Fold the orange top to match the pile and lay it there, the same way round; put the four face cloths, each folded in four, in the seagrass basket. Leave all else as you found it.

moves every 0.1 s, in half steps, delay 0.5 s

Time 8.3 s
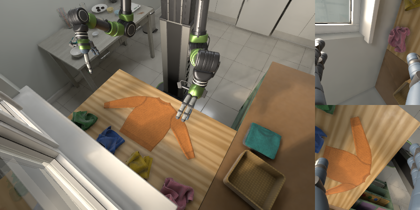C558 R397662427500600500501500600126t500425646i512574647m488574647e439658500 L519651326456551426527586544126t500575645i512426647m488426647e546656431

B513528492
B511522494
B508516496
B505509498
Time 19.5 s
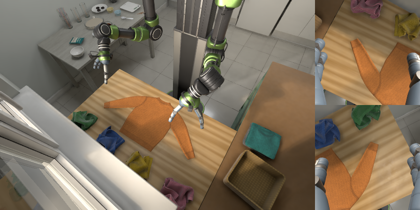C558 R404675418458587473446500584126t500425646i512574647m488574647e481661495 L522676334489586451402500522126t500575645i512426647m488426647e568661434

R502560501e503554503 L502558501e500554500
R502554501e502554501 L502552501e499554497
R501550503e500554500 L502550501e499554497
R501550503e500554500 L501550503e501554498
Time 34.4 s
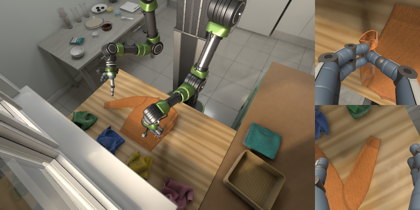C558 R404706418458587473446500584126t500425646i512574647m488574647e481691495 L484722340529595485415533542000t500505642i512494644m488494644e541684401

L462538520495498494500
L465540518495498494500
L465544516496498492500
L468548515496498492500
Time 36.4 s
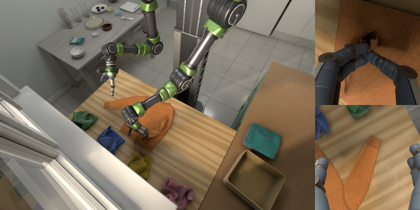C558 R404706418459587473446500584126t500427646i512572647m488572647e481691495 L461748350546586479421550536000t500505642i512494644m488494644e522675400

R474524502510488488500t500511500i500489500m500489500 L478476531504502508500
R475528500510488488500t500511500i500489500m500489500 L478480531504502508500
R477528499510488488500t500511500i500488500m500488500 L478484531504502508500
R480530498512490489500t500512500i500488500m500488500 L475488532
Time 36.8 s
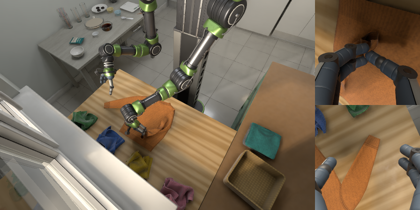C558 R401708418463589475443500582099t500441646i512557647m488557647e477692492 L459746352544587479421549537000t500505642i512494644m488494644e522676401

R480530498510490488500t500512500i500488500m500488500 L475490532502502507500
R482534498510490488500i500493500m500493500 L475494532504502508500
R482534497510490488500t500507499i500495499m500495499 L477496533504504508500
R487536496509488490500t500503500i500497500m500497500 L477498535504504508500
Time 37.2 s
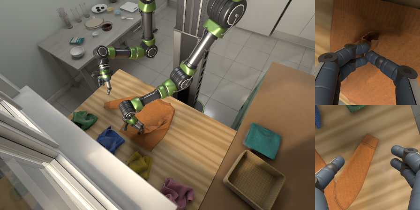C558 R396712418470593477438499578072t500455646i512544647m488544647e471691488 L454742357540590481419544538000t500505642i512494644m488494644e522676403

R487536494509488490500t500506498i500495499m500495499 L477498535504504508500
R489536494510488488500t500514496i500489498m500489498 L476500536504504508500
R492538493510490488500t500503500i500498500m500498500 L476500536504504508500
R494538492512490489500t500508499i500494499m500494499 L476500536504504508500
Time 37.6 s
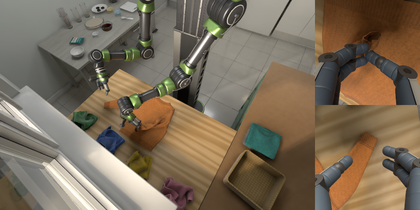C558 R393717418478596481433499574046t500468646i512531647m488531647e464691484 L450741362536591482418541540000t500505642i512494644m488494644e521677405

R496540492511490491500t500493502i500503501m500503501 L477500535504504508500
R497540491511490491500i500503501m500503501 L477502535504504508500
R499544491509492490500 L477504535504504508500
R499546489509494490500 L477508533504504508500
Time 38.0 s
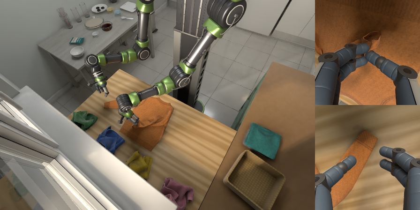C558 R390724417485598485428499570033t500476644i512525646m488525646e458689481 L445741368532593483417536543000t500505642i512494644m488494644e520677407

R501548490509494492500 L478510531504504508500
R501544490508496494500 L480512529
R500540492508496494500 L483512526503504505500
R500532492508496496500 L488510519
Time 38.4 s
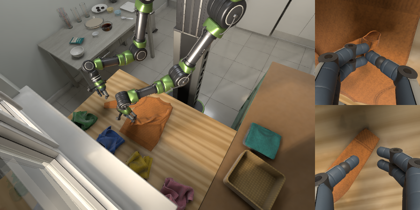C558 R389731416492599491424500565031t500476645i512524646m488524646e453688477 L441741374528595484417532546000t500505642i512494644m488494644e520677408

R502524494 L491506514503502505500
R503514497503498499500 L495504509
hold
hold
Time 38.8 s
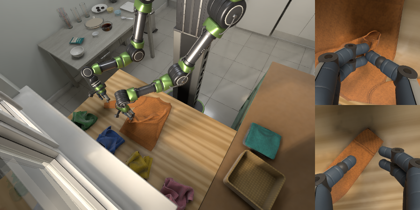C558 R389739414497600496422500563036t500473645i512526647m488526647e450686474 L436743379524596486417528548000t500505642i512494644m488494644e519676410

hold
hold
hold
R504498499
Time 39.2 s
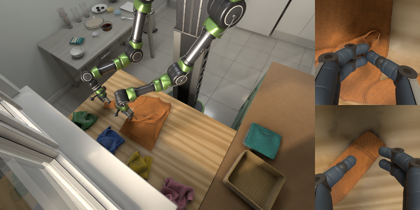C558 R388744413500600500421500561036t500473645i512526647m488526647e447685472 L434744382522597487417526550000t500505642i512494644m488494644e518676410

hold
R505498497
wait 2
R502498501
hold
L501498503
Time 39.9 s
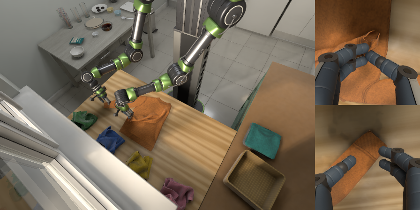C558 R389744413500600500421500561036t500473645i512526647m488526647e447685472 L434745382522597487417525550000t500505642i512494644m488494644e518676411

L498498506
L494498511
L489498515501502503500
L484498518503502505500
L483498522504500508500
L483498522504500508500
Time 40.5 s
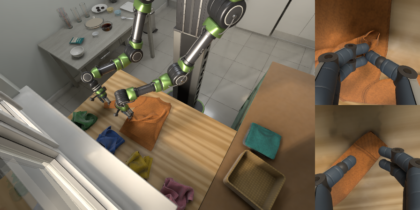C558 R389744413500600500421500561036t500473645i512526647m488526647e447685472 L434745383522597487417525550000t500505642i512494644m488494644e518676411

L483500522
L483500522503500505500
L483500520503500505500
L486498517503500505500
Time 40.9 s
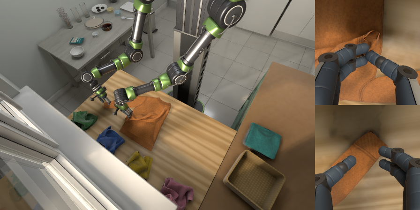C558 R389744413500600500421500561036t500473645i512526647m488526647e447685472 L432745385520597488417524550000t500505642i512494644m488494644e517675411

L493498510
hold
hold
hold
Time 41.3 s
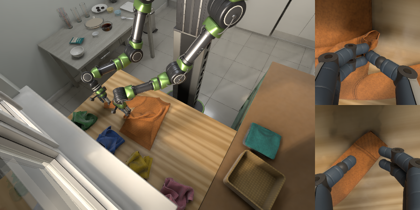C558 R389744413500600500421500561036t500473645i512526647m488526647e447685472 L428745389517598489416520551000t500505642i512494644m488494644e516675412

hold
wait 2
L508484494503502505500
L512472487506504508500
L517462480507506511500
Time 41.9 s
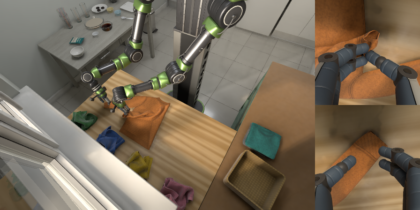C558 R389744413500600500421500561036t500473645i512526647m488526647e447685472 L427745390515598490416518551000t500505642i512494644m488494644e515675412

L520460477506508508500
L520462475506508508500
L522464471506508508500
L522468469506506508500
L523472467506506508500
L525476466504506508500
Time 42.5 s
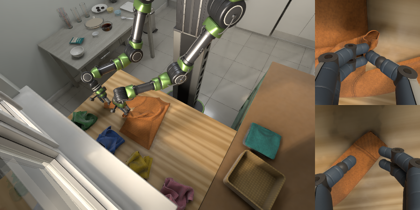C558 R389744413500600500421500561036t500473645i512526647m488526647e447685472 L428742389512599492416514553000t500505642i512494644m488494644e518676412

L526480464506506508500
L528482463504506508500
L529488461506508506500
L530492459506508506500
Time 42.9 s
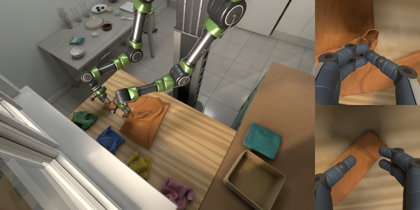C558 R389744413500600500421500561036t500473645i512526647m488526647e447685472 L431736384507600495418508557000t500505642i512494644m488494644e522678410

L530498459506508506500
L530500459506506508500
L530506459506506508500
L529508461506506508500
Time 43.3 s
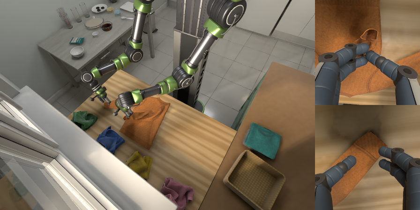C558 R389744413500600500421500561036t500473645i512526647m488526647e447685472 L434732378502600498420503560000t500505642i512494644m488494644e525679407

L529512461506506506500
L529516461506506506500
L527520462506508506500
L526526464506508508500
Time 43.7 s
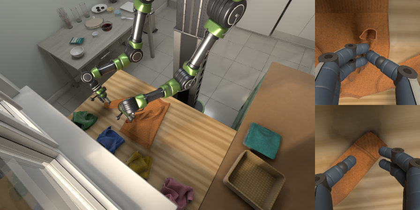C558 R389744413500600500421500561036t500473645i512526647m488526647e447685472 L439732371498600502423498563000t500505642i512494644m488494644e527680404

L526528464504508508500
L525532468506506508500
L522534469506506506500
L519538472506506506500
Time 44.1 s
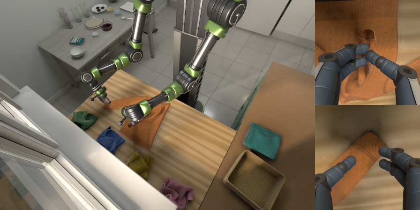C558 R389744413500600500421500561036t500473645i512526647m488526647e447685472 L443734365494600505425492566000t500505642i512494644m488494644e530680401

L519540474506508506500
L518542476506506506500
L517542480506506506500
L511528487505504506500
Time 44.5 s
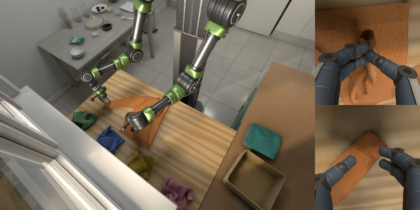C558 R389744413500600500421500561036t500473645i512526647m488526647e447685472 L447738359490599509429487569000t500505642i512494644m488494644e531679398

L508516494
hold
hold
hold
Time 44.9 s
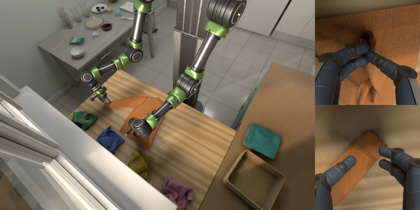C558 R389744413500600500421500561036t500473645i512526647m488526647e447685472 L450745354488598514432481571000t500505642i512494644m488494644e530677393

hold
hold
Lt500491496i500508497m500507497
Lt500501501i500499500m500499500
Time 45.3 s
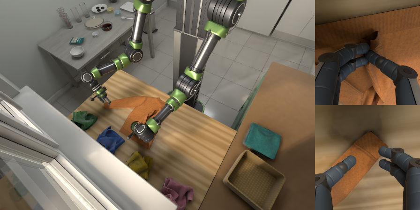C558 R389744413500600500421500561036t500473645i512526647m488526647e447685472 L451749352485598516434478572000t500505642i512494644m488494644e529675390

Lt500509503i500492502m500492502
Lt500511503i500491502m500491502
Lt500511503i500492502m500492502
Li500495501m500495501
Lt500505500i500495500m500495500
Lt500503500m500496500
hold
Lt500503500i500496500m500496500
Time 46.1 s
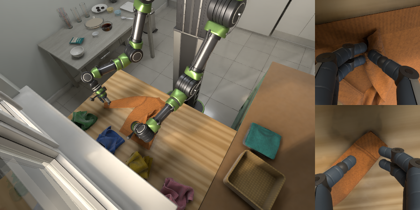C558 R389744413500600500421500561036t500473645i512526647m488526647e447685472 L451749353485598516434478572006t500512644i512489646m488489646e529675391

L502496501t500505500i500495500m500495500
L502494501t500504500i500496500m500497500
L502490501t500506500i500494500m500495500
L501488503t500504500i500496500m500496500
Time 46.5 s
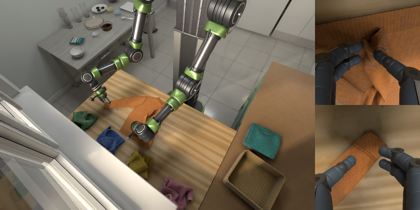C558 R389744413500600500421500561036t500473645i512526647m488526647e447685472 L451749353485598516434478572019t500519645i512483646m488482646e529675391

L501480503496498499500
L501472503495496496500
L501456503492494493500
L503446503490492491500
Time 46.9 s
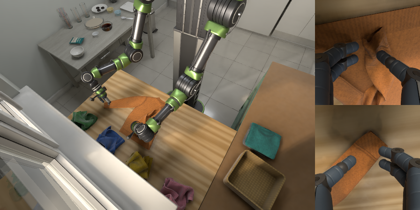C558 R389744413500600500421500561036t500473645i512526647m488526647e447685472 L451749352485598516434478572029t500524645i512478646m488478646e529675391

L503444503488490490500
L504448501488488490500
L507458498487488494500
L513462493487488496500
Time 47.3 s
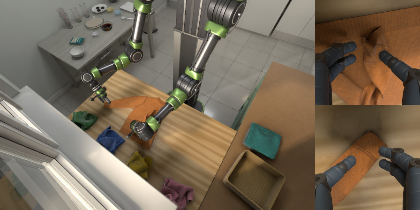C558 R389744413500600500421500561036t500473645i512526647m488526647e447685472 L450746352486598514432481571036t500527645i512474646m488474646e530676392

L524466484488488498500
L534470479487488500500
L545472470487486500500
L553476466487486500500
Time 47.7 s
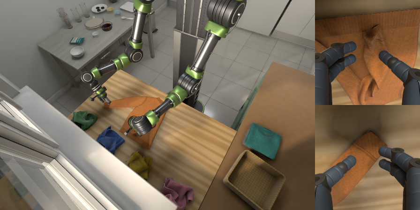C558 R389744413500600500421500561036t500473645i512526647m488526647e447685472 L451737353491599507427489568036t500527645i512474646m488474646e532679396

L559480460487486500500
L562484455487488500500
L557490457489490501500
L549494465492492500500
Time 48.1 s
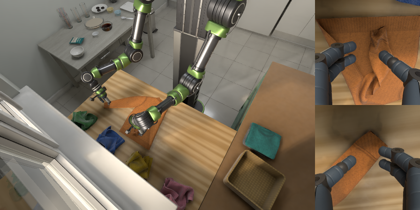C558 R389744413500600500421500561036t500473645i512526647m488526647e447685472 L454731350492600499423494563036t500527645i512474646m488474646e535681398

L532498479
hold
L507498498
hold
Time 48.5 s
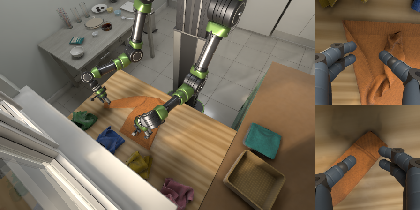C558 R389744413500600500421500561036t500473645i512526647m488526647e447685472 L464728343492599491418499557036t500527645i512474646m488474646e541684401

hold
L503506497500498500500
L505512491503498499500
L507522485504496499500
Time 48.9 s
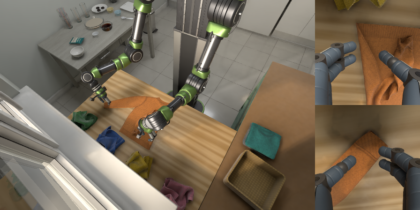C558 R389744413500600500421500561036t500473645i512526647m488526647e447685472 L469728339492599488417500555036t500527645i512474646m488474646e543684401

L508528482505496497500
L509532480506494495500
L507534479506494495500
L506536481508494496500
L505536483508496496500
L505536485508496496500
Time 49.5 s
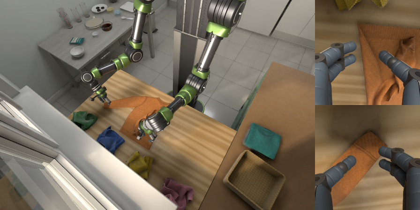C558 R389744413500600500421500561036t500473645i512526647m488526647e447685472 L469730338493599489416500554036t500527645i512474646m488474646e543684400

L506538487506496495500
L504538489505496497500
L503538490505496497500
L502538492
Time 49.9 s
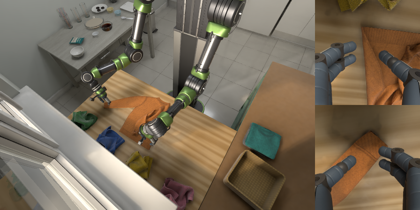C558 R389744413500600500421500561036t500473645i512526647m488526647e447685472 L470736334496600493414500551036t500527645i512474646m488474646e542683397

L502538492503498499500
L503534497503500499500
L503526499
L501518498
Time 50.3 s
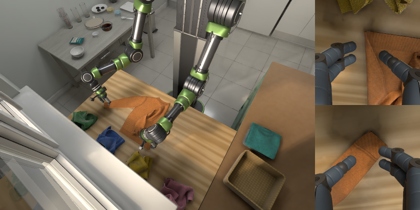C558 R389744413500600500421500561036t500473645i512526647m488526647e447685472 L471742331499600497413500549036t500527645i512474646m488474646e540681393

L500514500
L502512501
L501510503
hold
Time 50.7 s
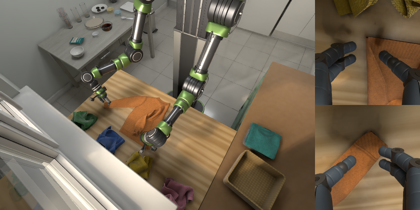C558 R389744413500600500421500561036t500473645i512526647m488526647e447685472 L471749330500600499412500548036t500527645i512474646m488474646e538679391

hold
hold
Lt500498500i500502500m500503500
Lt500495499i500504499m500504499
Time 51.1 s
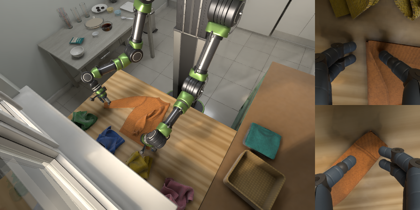C558 R389744413500600500421500561036t500473645i512526647m488526647e447685472 L471752330500600499413500549036t500527645i512474646m488474646e537678389

Lt500498500i500502500m500502500
Lt500494499i500504499m500504499
Lt500498501i500502501m500502501
Lt500497500i500502500m500503500
Lt500490497i500508498m500508498
Lt500500501i500501500m500501500
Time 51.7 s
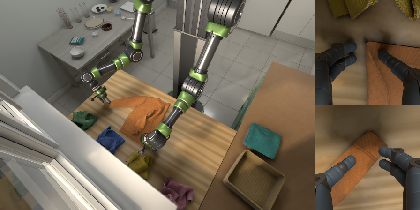C558 R389744413500600500421500561036t500473645i512526647m488526647e447685472 L471753330500600499413500549033t500525645i512475646m488476646e537678389

Lt500499501i500502501m500501501
L499498502t500500501i500500501m500500501
Lt500498500
Lt500496499i500503499m500503499
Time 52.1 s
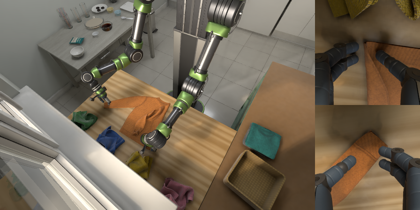C558 R389744413500600500421500561036t500473645i512526647m488526647e447685472 L471753330500600499413500549026t500522645i512478646m488479646e537678389

L501500503t500490497i500508498m500508498
Lt500499500i500501500m500501500
L501498503t500493498i500505499m500506499
L501498503t500487494i500511496m500511496
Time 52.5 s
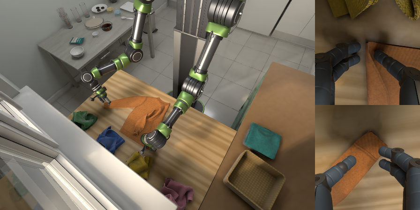C558 R389744413500600500421500561036t500473645i512526647m488526647e447685472 L471753330500600499413500549020t500519645i512481647m488481647e537678389

Lt500482491i500515494m500515494
Lt500485493i500513495m500513495
L499498502i500511496
hold
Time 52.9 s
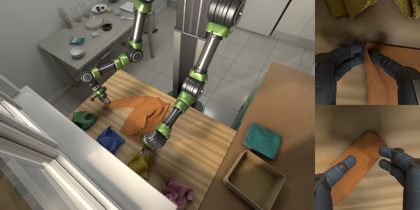C558 R389744413500600500421500561036t500473645i512526647m488526647e447685472 L470753330500600499413500549009t500512644i512486645m488486645e537678389

L499498502t500488494m500510496
Li500512496m500511496
Li500512495
Lt500487493
